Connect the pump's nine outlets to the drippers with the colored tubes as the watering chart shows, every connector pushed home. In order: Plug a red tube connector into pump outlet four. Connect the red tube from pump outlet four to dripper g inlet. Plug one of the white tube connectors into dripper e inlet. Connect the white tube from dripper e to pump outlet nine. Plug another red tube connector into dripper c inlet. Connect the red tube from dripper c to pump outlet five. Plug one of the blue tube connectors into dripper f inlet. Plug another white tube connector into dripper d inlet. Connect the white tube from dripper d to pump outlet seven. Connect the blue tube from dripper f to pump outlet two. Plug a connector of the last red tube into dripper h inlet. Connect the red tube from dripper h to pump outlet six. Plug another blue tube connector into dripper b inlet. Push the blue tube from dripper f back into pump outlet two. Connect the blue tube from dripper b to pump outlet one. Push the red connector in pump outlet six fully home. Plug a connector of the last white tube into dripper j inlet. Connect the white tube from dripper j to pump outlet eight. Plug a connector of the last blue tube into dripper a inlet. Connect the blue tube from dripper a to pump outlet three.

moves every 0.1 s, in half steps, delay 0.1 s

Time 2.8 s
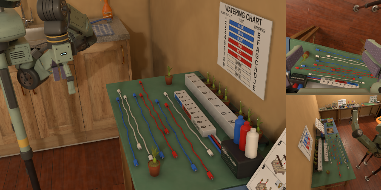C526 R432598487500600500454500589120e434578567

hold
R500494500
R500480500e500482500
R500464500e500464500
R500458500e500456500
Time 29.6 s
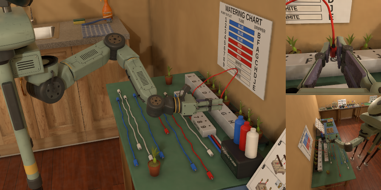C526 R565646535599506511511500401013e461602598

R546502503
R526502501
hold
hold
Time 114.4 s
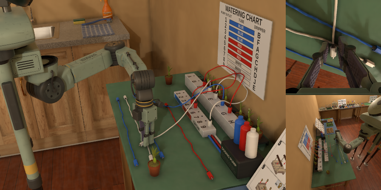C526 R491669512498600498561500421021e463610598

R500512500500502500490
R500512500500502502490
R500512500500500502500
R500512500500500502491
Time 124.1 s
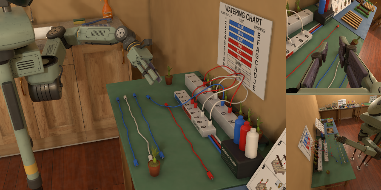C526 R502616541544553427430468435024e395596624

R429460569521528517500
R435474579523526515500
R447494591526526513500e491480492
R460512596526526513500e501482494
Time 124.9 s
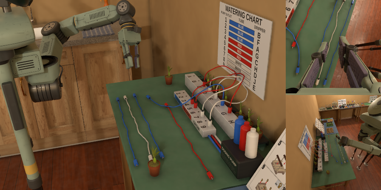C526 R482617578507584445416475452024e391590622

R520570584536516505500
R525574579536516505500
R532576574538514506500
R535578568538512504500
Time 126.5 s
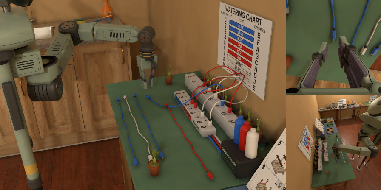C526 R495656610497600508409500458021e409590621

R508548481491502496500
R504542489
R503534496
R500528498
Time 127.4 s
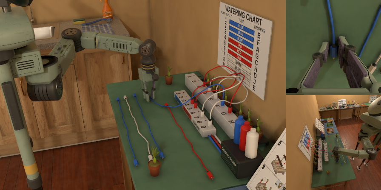C526 R497670606499600503409500459021e410599624

hold
hold
hold
hold
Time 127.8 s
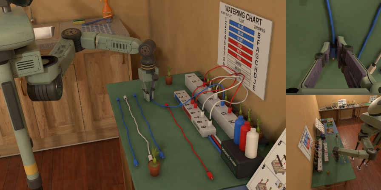C526 R497670606498600502409500459014e410599624

hold
hold
hold
hold
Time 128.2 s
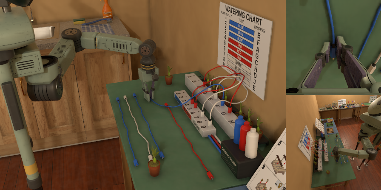C526 R497670606498600503409500459013e410599624

R502496500486500497500
R502486498470502496500
R499476496460504496500
R499472496460504496500
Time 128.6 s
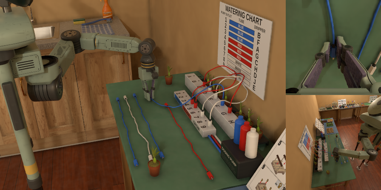C526 R497668606500600492409497460013e408602625

R501470494462502494500
R501468494462500494500
R502464492461498492500
R502462490461496492500
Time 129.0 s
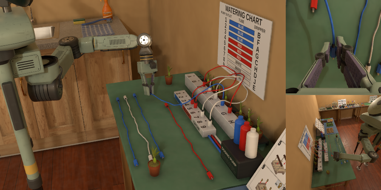C526 R497662605504593464408489463013e405610626

R502458488463496490500
R504454489463494490500
R505450487463492490500
R507448483464490489500
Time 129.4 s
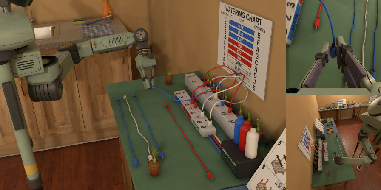C526 R498653603512579440408486464013e402617627

R510444480466486489500
R513440476466484489500
R515440475466482489500
R518440473467482489500
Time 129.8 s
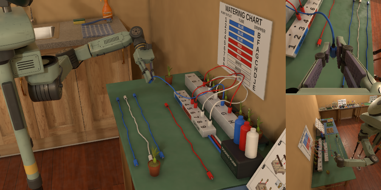C526 R499642599522562425410484460013e399624627

R522440472469480490500
R525440468469476490500e476524497
R527440467472474488500e472524496
R532444464473472491500e478526496
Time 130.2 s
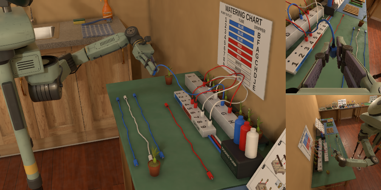C526 R504627592540539417416479450013e395630626

R534448462473470491500e478524496
R538454463475470491500e480520496
R541464461477468493500e482514496
R542474462479468494500e486508497
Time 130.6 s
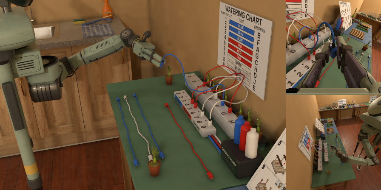C526 R512616584560520422427474437013e390634625

R546486464481466492500e484500499
R547502471485464493500e485484501
R543522478491462494500e483468503
R537542487497460495500e481448504
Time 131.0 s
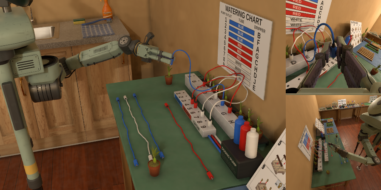C526 R522612577578507437442467425013e388633625

R529562500505460497500e484418507
R520574514511464498500
R511582525517464497500
R504580529518466500500e526374491
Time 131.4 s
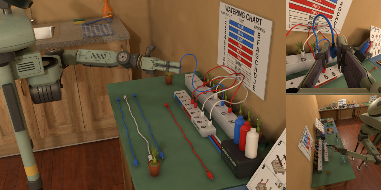C526 R528622576591505459462469413013e385618626

R499580535520466500500
R499572536522466502500
R500566539522464502500
R501554535520464500500
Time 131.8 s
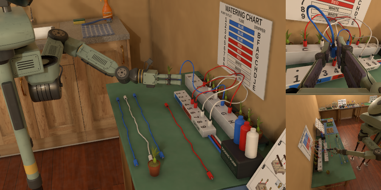C526 R529641584599507486488484402013e393597624

R505544527516464499500e557512501
R508536522514464501500e554532505
R517528518512468500500
R528520514508474500500
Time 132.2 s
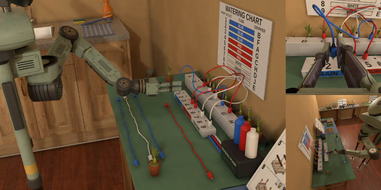C526 R529650590599507514514496401013e405598624

R538518512504486499500
R541516510
R527510506500500500500
hold
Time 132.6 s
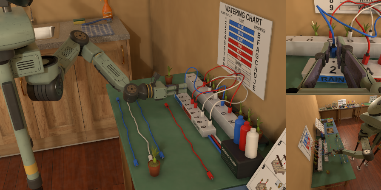C526 R537654593596506526526500403013e416603623

hold
hold
hold
R500508500
R500514500
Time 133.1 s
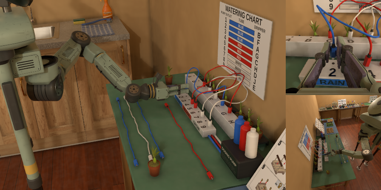C526 R538655593596506526526500403013e417604623

R500518500
R500518500
R500520500
R500522500
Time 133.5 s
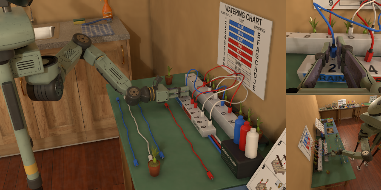C526 R538658593596506526526500403013e417607624

R500526500
R500530500
R502526500
hold
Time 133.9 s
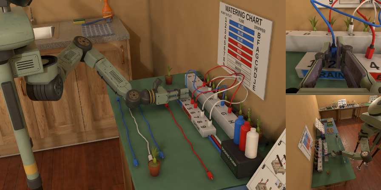C526 R538660593597503526526500403013e418610624

hold
R502508502
R502496502e501474496
R502494500
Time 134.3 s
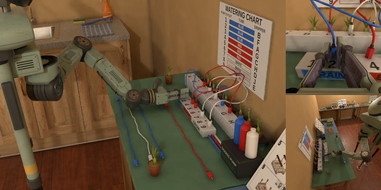C526 R538660593597504526526500403013e418610624

hold
R500494500
hold
R500496500500500498514
R500498500500500498511
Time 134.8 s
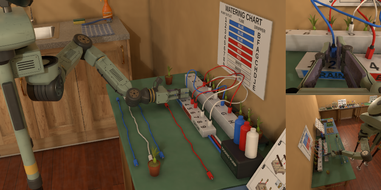C526 R538660593596507526526500403013e418607624

R500500500
hold
R496502499
R480494496
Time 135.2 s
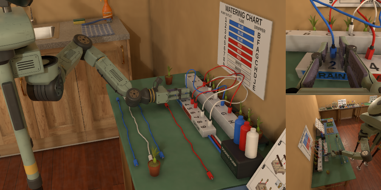C526 R538660593596506526526500403024e418608624

R463486490500498502500
R454482487495496505500
R454482485488494508500
R468482479481490514500
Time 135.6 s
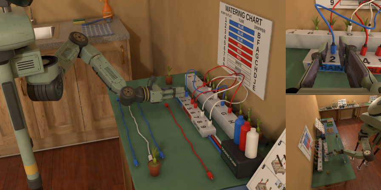C526 R530657591596509527528498404024e414605624

R483482474474486517500
R494482460470486518500
R502482449470484516500
R509480436470484516500e560468475
